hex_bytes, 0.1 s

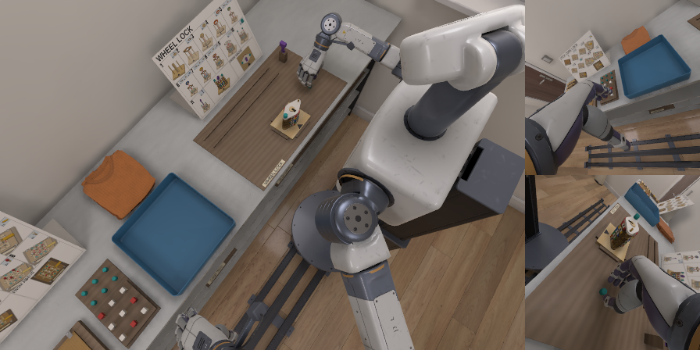R 171 989 763, 0 100 0, -60 0 -80, 26, tips 15 26 124, 21 67 125, 4 67 125, -12 68 122, -28 70 109. L -141 732 -104, 0 100 0, 92 0 -39, 96, tips 15 12 123, 21 -106 124, 4 -106 125, -13 -107 122, -28 -104 102. Base. Camera 1880, -3 94 33, 100 3 0

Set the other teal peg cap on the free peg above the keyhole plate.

803804817800800800B92800800800800800800800800800800800800800800800800800800800800800000800800800800800800800800800800800800800800800800800800
